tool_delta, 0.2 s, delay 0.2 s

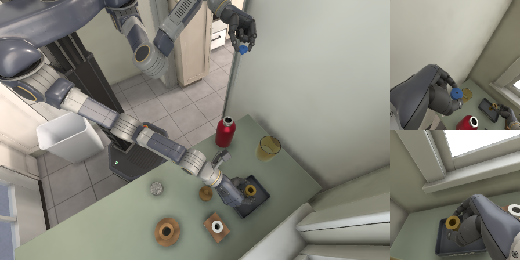R 184 647 155, 77 60 23, 27 3 -96, 17, tips 16 24 124, 16 69 125, 6 45 62, -10 43 56, -22 41 51. L 156 363 545, 6 60 -80, -100 0 -7, 13, tips 15 -27 124, 15 -65 125, 6 -45 63, -10 -43 56, -22 -42 51. Camera 736, -1 85 53, 100 1 0

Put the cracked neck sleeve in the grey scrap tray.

R473504520499500501485t502520494i502480494m500500500r500500500l501499501 L500500500500500500487t502480493i503520493m500500500r500500500l500500500
